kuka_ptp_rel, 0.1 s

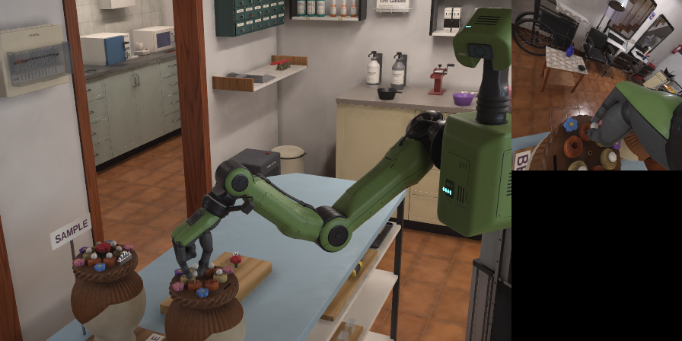R joints 52 -2 80 -93 -2, 694 -137 1091, 2 0 -100, 100 5 2, 3, tips 16 33 124, 16 57 125, 7 45 63, -10 43 56. Torso joints 762. Base. Camera 979 1012 1734, -33 -88 -33, -93 36 -3

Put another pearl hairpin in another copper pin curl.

PTP_REL {A1 -0.14, A2 0.00, A3 0.03, A4 0.11, A5 0.00}
GRIP(0.6)
SET_thumb({thumb_x -0.7, thumb_y -5.7, thumb_z 1.5})
SET_index({index_x -0.1, index_y 5.2, index_z 1.6})
